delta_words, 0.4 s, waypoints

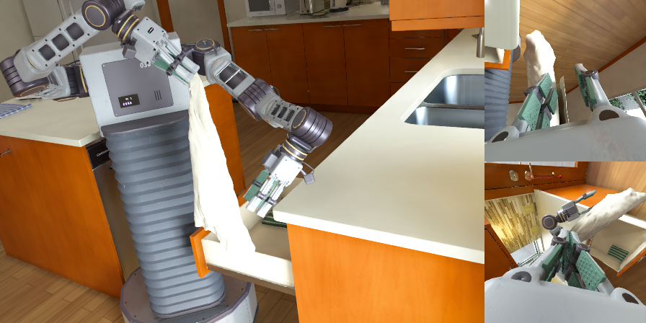R -163 236 1115, 70 71 -7, -53 58 62, 2. L -47 569 1065, -67 74 -8, 11 0 -99, 43. Camera 1546, -6 39 92, 99 14 0

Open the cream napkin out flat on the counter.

R right 0 tipaway 0 close 2 L left 17 down 5 cw 3 close 4
